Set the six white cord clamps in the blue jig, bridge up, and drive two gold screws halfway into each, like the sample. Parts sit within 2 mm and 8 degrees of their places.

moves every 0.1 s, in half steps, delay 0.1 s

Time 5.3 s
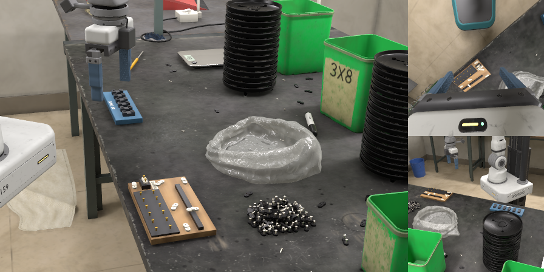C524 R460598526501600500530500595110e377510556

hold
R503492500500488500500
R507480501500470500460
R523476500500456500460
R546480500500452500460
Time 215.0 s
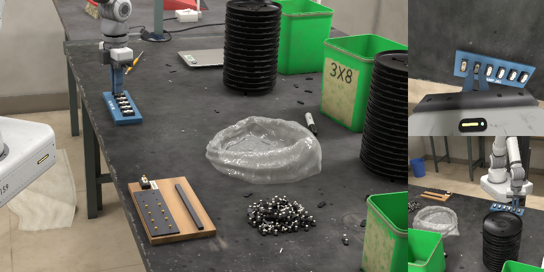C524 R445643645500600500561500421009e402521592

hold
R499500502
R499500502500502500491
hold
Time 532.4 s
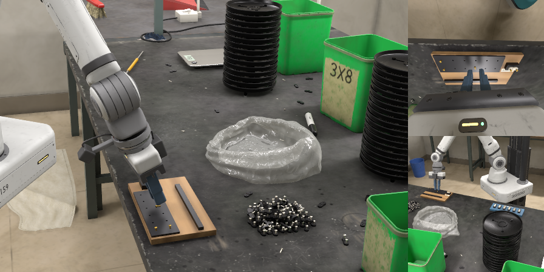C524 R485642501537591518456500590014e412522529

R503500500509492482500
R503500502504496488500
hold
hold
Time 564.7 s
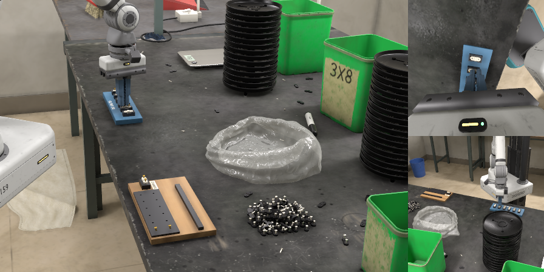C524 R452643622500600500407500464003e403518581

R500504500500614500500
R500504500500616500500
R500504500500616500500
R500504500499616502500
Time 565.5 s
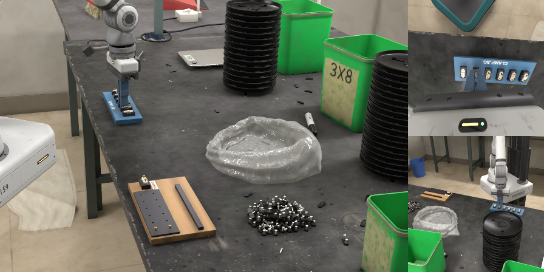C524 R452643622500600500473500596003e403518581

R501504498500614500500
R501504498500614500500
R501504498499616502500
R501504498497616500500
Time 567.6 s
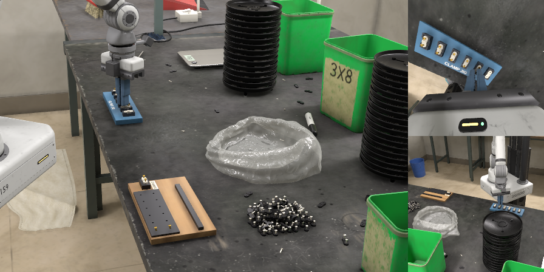C524 R452643622500600500579500439010e403517580

hold
R500500500498492499500
R500500503500452500500
R501498506500408500500
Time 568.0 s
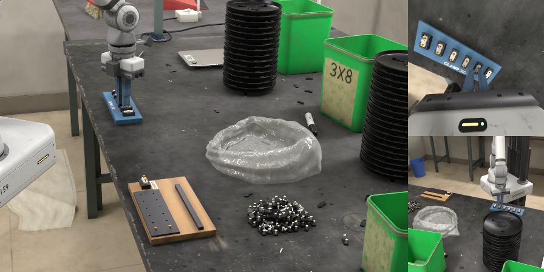C524 R452643622500600500583500444009e403517581

R501498506500386500500
R498500506500382500500
R495500504502380501500
R493500502502380501500
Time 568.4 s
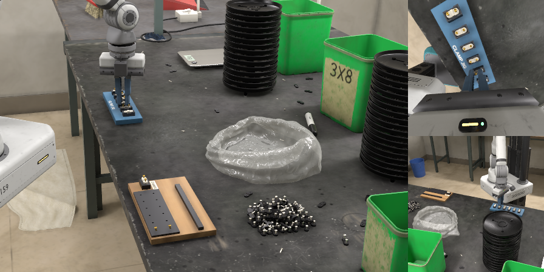C524 R452643623500600500598500522009e403518581

R493500499500380500500
R495500496500380500500
R496500495500382500500
R498500493499382502500
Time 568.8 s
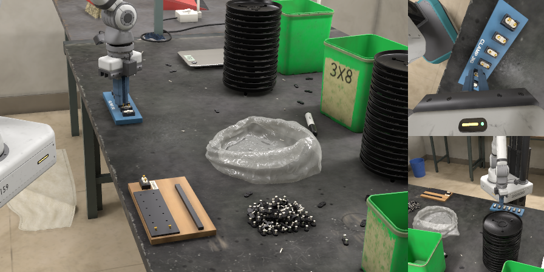C524 R451643623500600500545500589009e402517581

R499500492499380502500
R501500493502380501500
R501500493502382501500
R502500494500382500500
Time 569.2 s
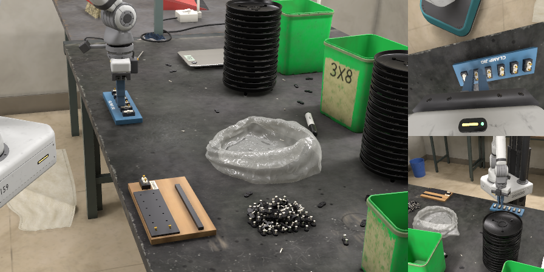C524 R451643621500600501461500592009e402517580

R506502495500380500500
R506502495500386500500
R504502498500418500500
R503500500500454500500
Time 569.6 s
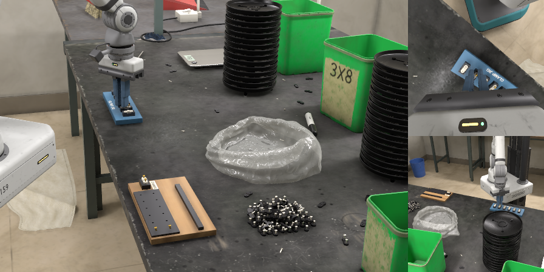C524 R452643620500600500406500534009e402517580

R502500501500480500500
R500500500
hold
hold
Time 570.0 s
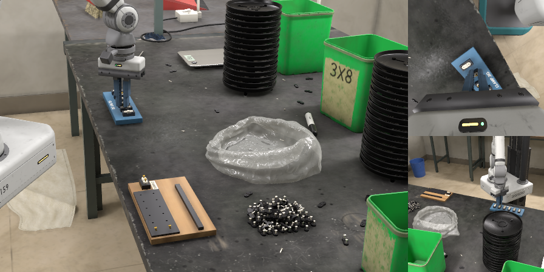C524 R452643620500600500402500521009e402517580

R500500500500500500491
hold
hold
hold
hold
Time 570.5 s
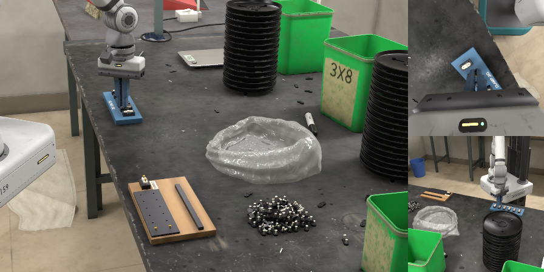C524 R452643620500600500402500521004e402517580

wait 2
R500502500
R500504500500508500500
R497504500500546500500
R494504501500590500500
R495504504500612500500
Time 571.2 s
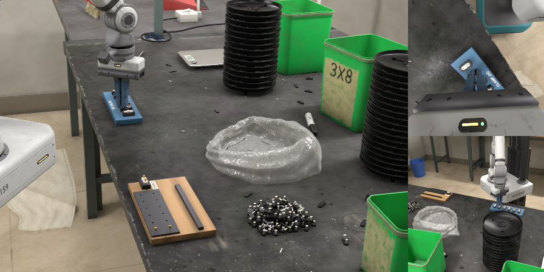C524 R452644620500600500409500542004e402517580

R495504504499616502500
R496504505499616502500
R498504506498616499500
R498504506498616499500
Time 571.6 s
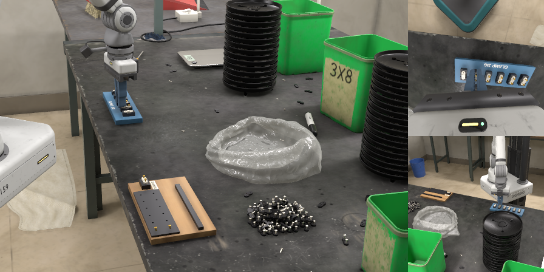C524 R451644621500600500470500595004e402517581

R499504507500616500500
R502504507500616500500
R502504507500608500500
R502504504500570500500
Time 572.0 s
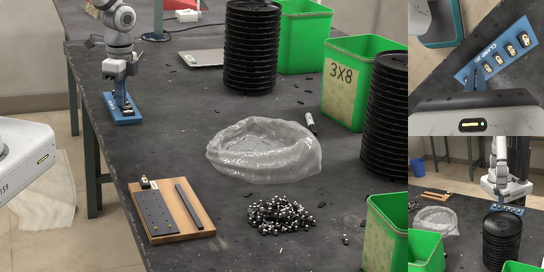C524 R451644623500600500550500586004e402518581

hold
hold
hold
R500502500
R500500500500502500510
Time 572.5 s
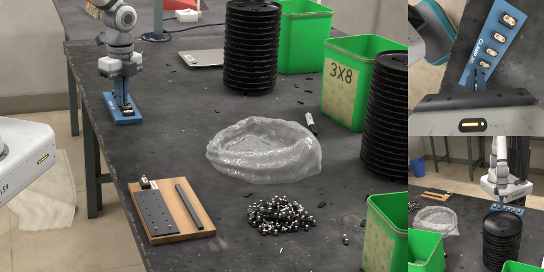C524 R451644623500600500567500574004e403518581

R500500500500502500506
hold
hold
R498500499500492500500
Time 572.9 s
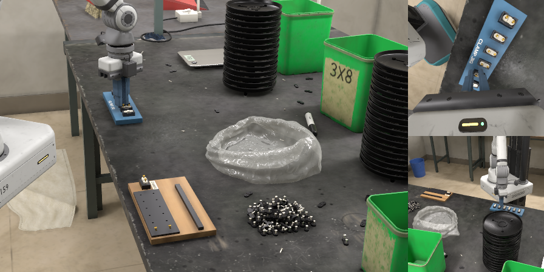C524 R451644623500600500567500574009e403518581

R498498496502454501500
R498496496502414501500
R498496493500394500500
R498498493500390500500
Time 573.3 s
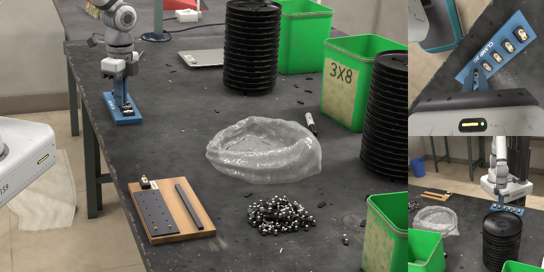C524 R451643622500600500522500598009e402517581

R499500494500390500500
R502502494500390500500
R504500495500390500500
R504500495500390500500
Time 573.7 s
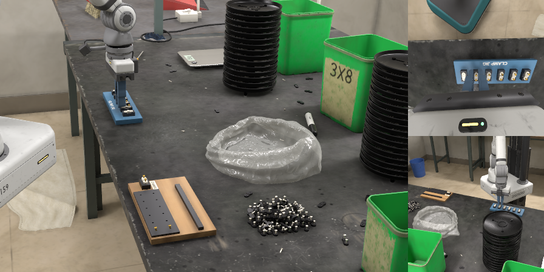C524 R451643621500600500445500583009e402517580

R505500496500390500500
R505502496500396500500
R504500498500424500500
R501500498500456500491
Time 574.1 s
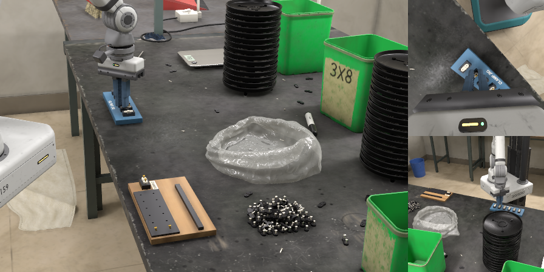C524 R452643620500600500404500528009e402517580

R501500498500480500500
hold
hold
R500500500
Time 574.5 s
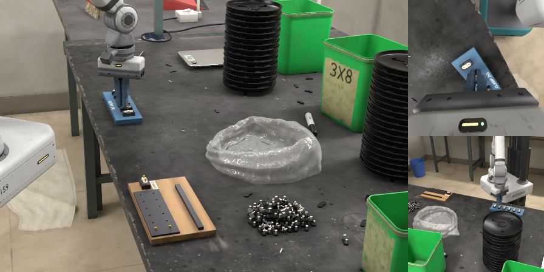C524 R452643620500600500402500519004e402517580

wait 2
R500502500
R500504500500508500500
R497504500500546500500
R496504502499588502500
R495504504499610502500
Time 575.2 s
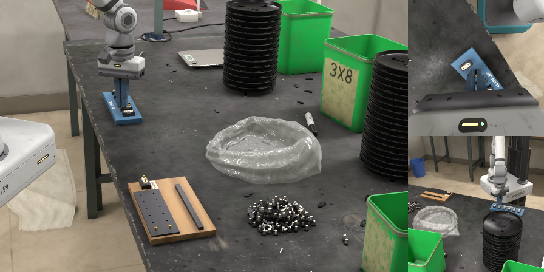C524 R452643620501600500408500540004e402517580

R495504504500616500500
R496504505500616500500
R498504506500616500500
R499504507499616502500
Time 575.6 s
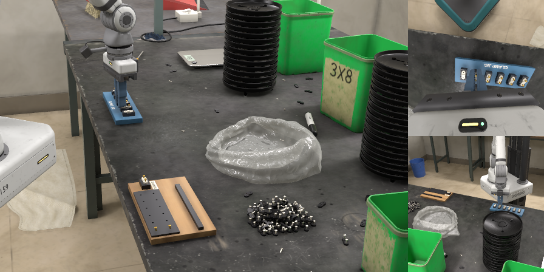C524 R451644621500600500468500595004e402517580

R499504507500616500500
R502504507500616500500
R504504505500608500500
R502504504500570500500
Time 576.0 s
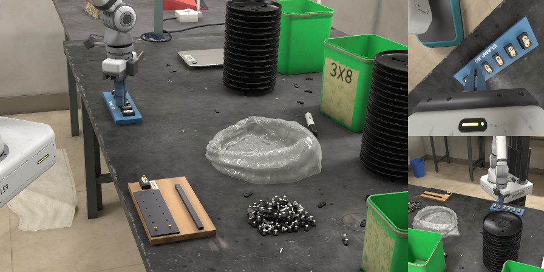C524 R451644623500600500548500588004e402518581

R500504500500528500500
hold
hold
R500502500
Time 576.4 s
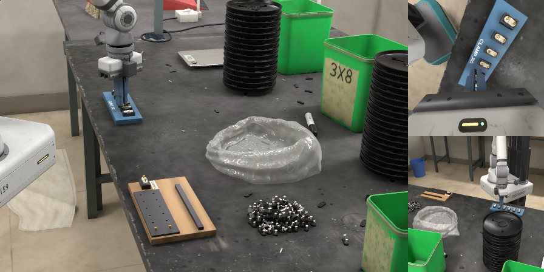C524 R451644623501600500565499576004e402518581

R500500500499500502510
R500500500499500502506
hold
hold
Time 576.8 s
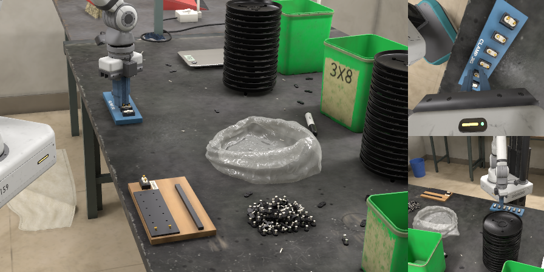C524 R451644623500600500565500576011e403518581

hold
hold
R498500499501494498500
R498498496500456500500
R496498495500416500500
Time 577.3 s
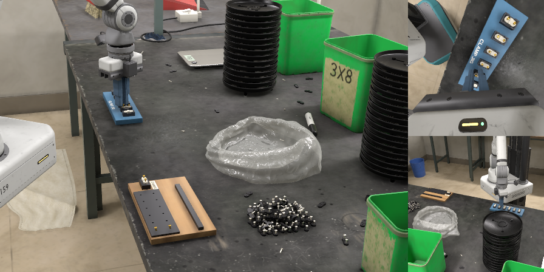C524 R451644623500600500562500579009e402517581

R499498494500396500500
R499498494500392500500
R501500493500390500500
R501500493502390501500
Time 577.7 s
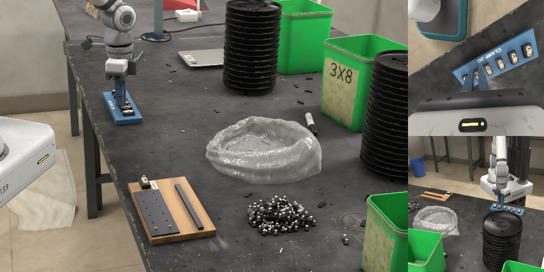C524 R451643622500600500491500600009e402517580

R502500494500390500500
R504500495500390500500
R505500496499390502500
R505500496499398502500
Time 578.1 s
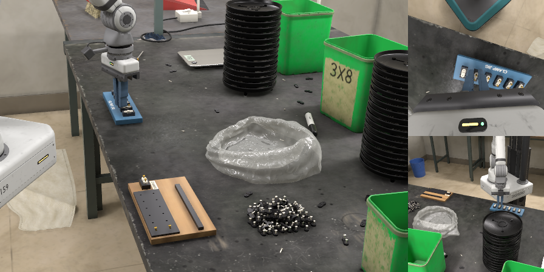C524 R451643620500600500422500563009e402517580

R504500498500424500500
R501500498500456500490
R501500498500480500500
hold
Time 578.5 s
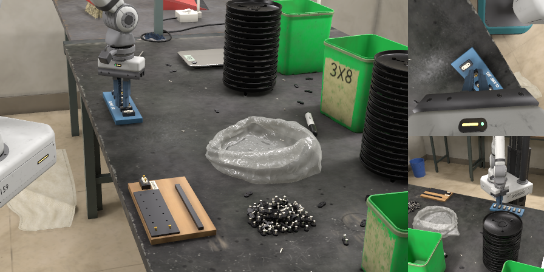C524 R452643620500600500402500520007e403517580

R500500500
hold
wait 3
R500502500
R500504500500508500500
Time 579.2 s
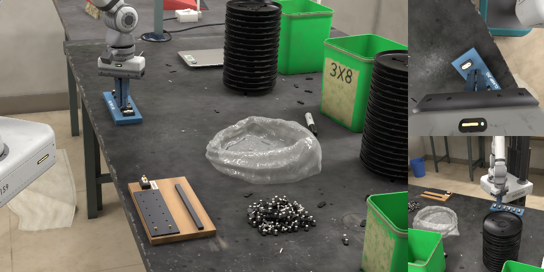C524 R452643620500600500402500519003e403517580

R499504502500546500500
R495504504500590500500
R495504504500612500500
R496504505500616500500
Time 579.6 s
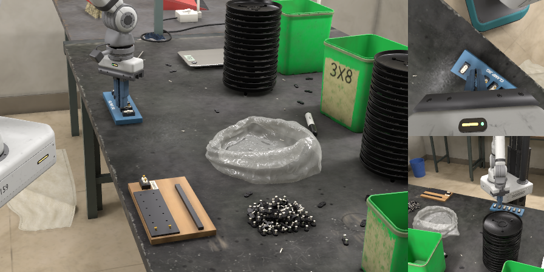C524 R451644620500600500425500566003e402517580

R498504506500616500500
R498504506498616499500
R499504507498616499500
R501504506500616500500
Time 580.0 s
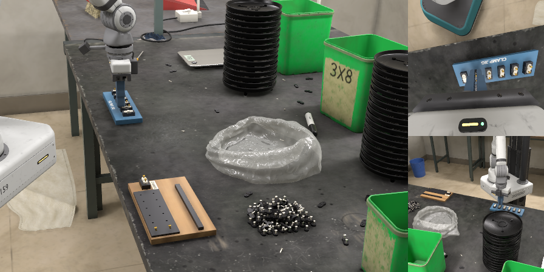C524 R450644622500600500499500600004e402517581

R502504507500616500500
R504504505500608500500
R503504502500570500500
hold
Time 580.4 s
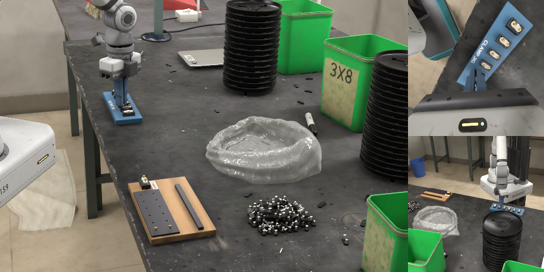C524 R451644623500600500564500577004e403518581

R501504498500506500500
hold
hold
R501502498
R500500500500500500510
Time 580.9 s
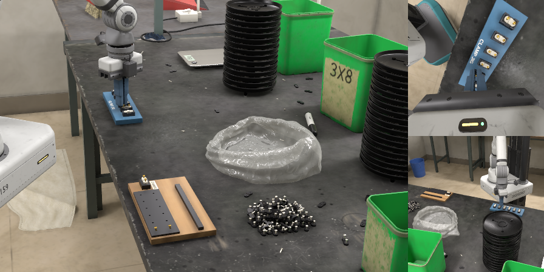C524 R451644623500600500566500575004e403518581

R500500500500500500506
hold
hold
R501500498498492499500
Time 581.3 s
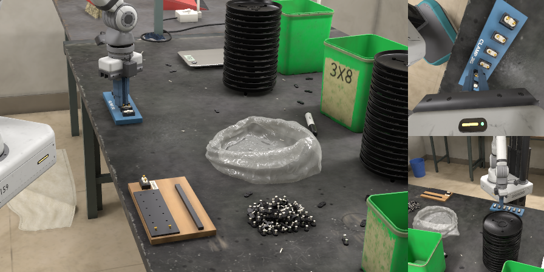C524 R451644623500600500566500575009e403518581

R498498496500456500500
R496498495500416500500
R498498493500396500500
R499500494500392500500
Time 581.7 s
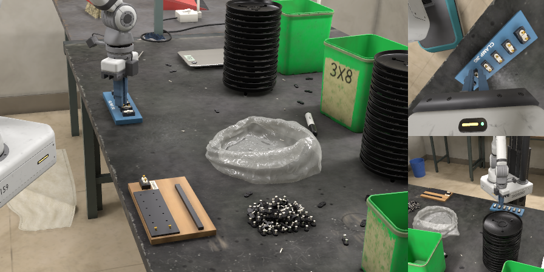C524 R451643622500600500521500598009e402517581

R499500494502392501500
R502500494502390501500
R504500495500390500500
R504500495500390500500
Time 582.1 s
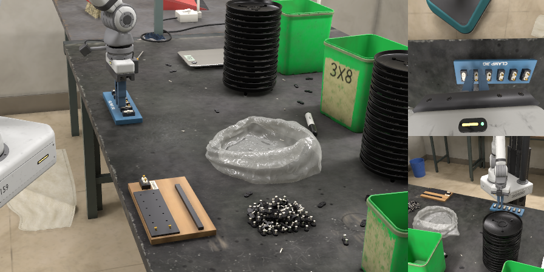C524 R451643621500600500444500583009e402517580

R504500495500392500500
R505500496500396500500
R504500498500424500500
R503500500500456500491
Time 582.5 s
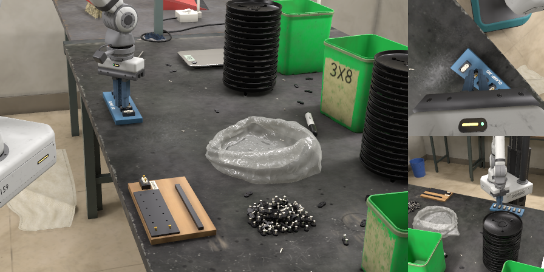C524 R452644620500600500404500527009e402517580

R501500498500482500500
R500500500500494500500
hold
hold
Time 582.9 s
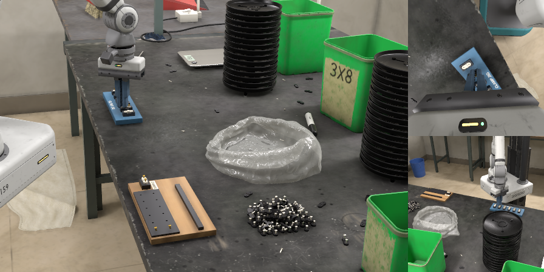C524 R452644620500600500402500519003e403517580

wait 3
R500502500
R500504500500508500500
R497504500500546500500
R494504501500588500500
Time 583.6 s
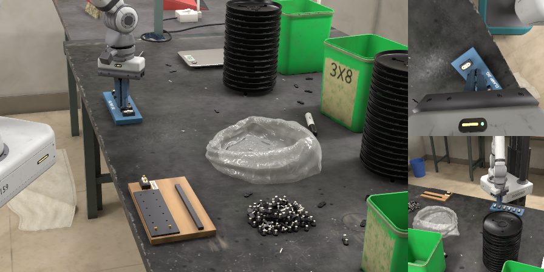C524 R452644620500600500405500532003e402517580

R493504502499612502500
R495504504499616502500
R496504505499616502500
R498504506498616499500
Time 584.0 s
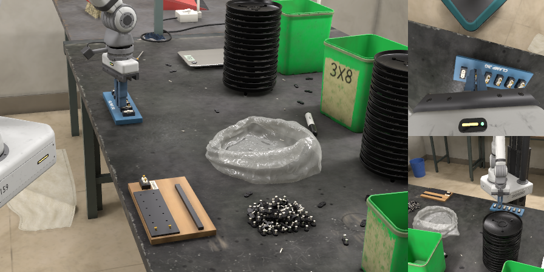C524 R451644621500600500458500591003e402517580

R498504506498616499500
R499504507500616500500
R501504506502616501500
R502504504500608500500
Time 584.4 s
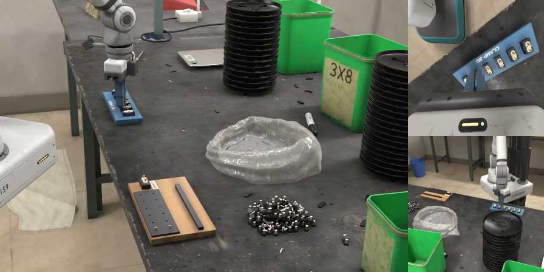C524 R451644622500600500540500592003e402517581

R502504504500570500500
R502504501500528500500
R500504500
hold
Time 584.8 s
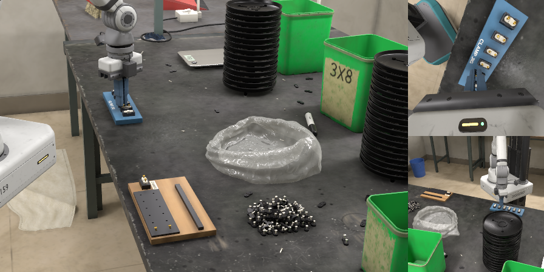C524 R451644623501600500566500575003e403518581

R500504500500500500510
R500502500499500502508
R500500500
hold
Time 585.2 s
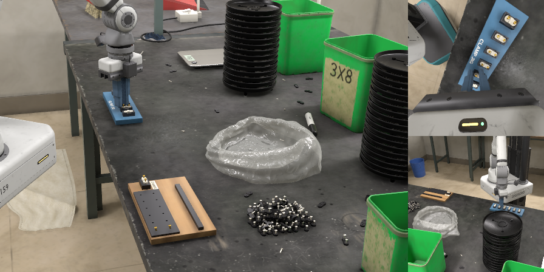C524 R451644623500600500566500575011e403518582

hold
hold
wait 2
R500486497501492498500
R503472490500482497500
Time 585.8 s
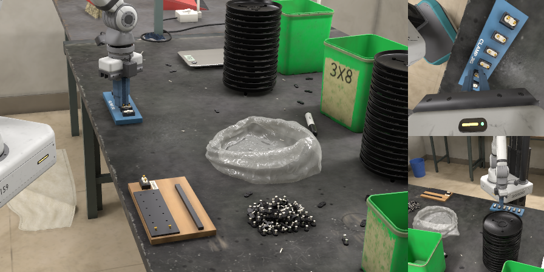C524 R451644623500600500565500576011e402517581

R509464469498478499500
R516464444498478499500
R525468416498478499500
R529472394498478499500
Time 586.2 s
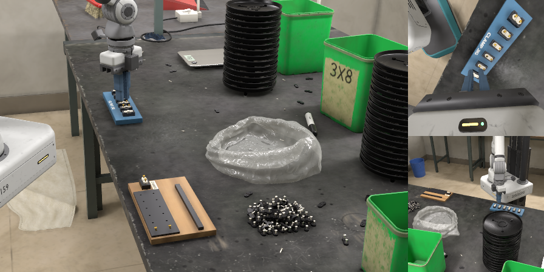C524 R453636614502600499553500585011e397514573

R535480380498478499500
R536484371498478499500
R538486370500478497500
R537490367500478497500
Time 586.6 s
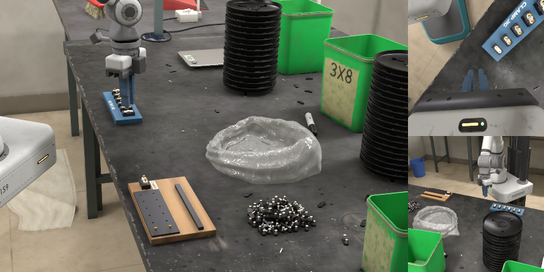C524 R461632589502600499538500592011e393512563

R537494367497478498500
R540496367497480498500
R540498367497480498500
R539500365497478498500
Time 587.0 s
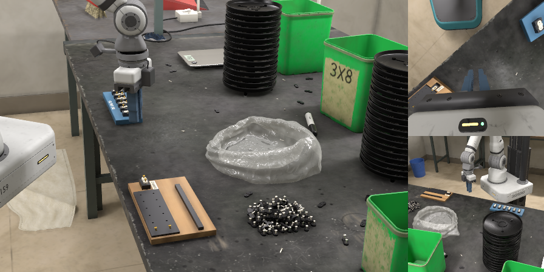C524 R469631561504600500523499597011e396513557

R539502368500478497500
R539504368500478497500
R540506367497478498500
R540508367497478498500
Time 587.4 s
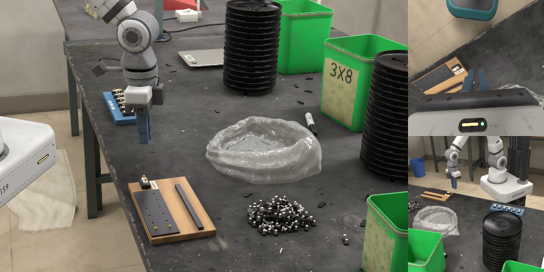C524 R476631533506600501507499600011e404515549

R539512368500478497500
R538514373500478497500
R534516385498478496500
R531518398498480496500
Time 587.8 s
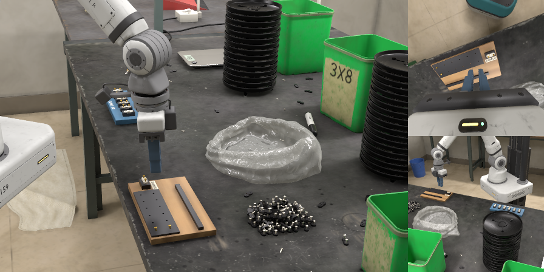C524 R484633506508600502491499600011e414521536

R527520412498480499500
R523522424498478499500
R518524441500478497500
R513524457500480497500
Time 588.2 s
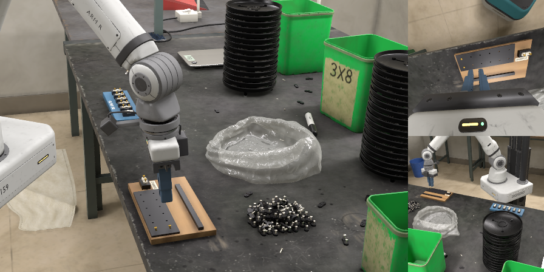C524 R489637488509600502475500597011e421527527

R508522476500484497500
R504516488500488497500
R501510496
hold
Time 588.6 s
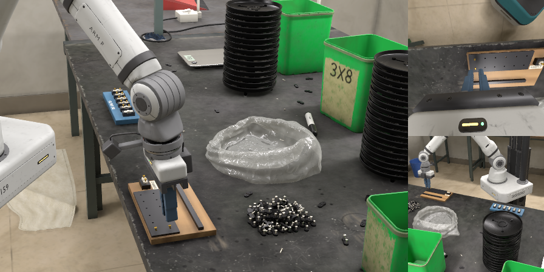C524 R491642483510599504465500594011e423530523

hold
R499498502
hold
hold
R500506500500506500500
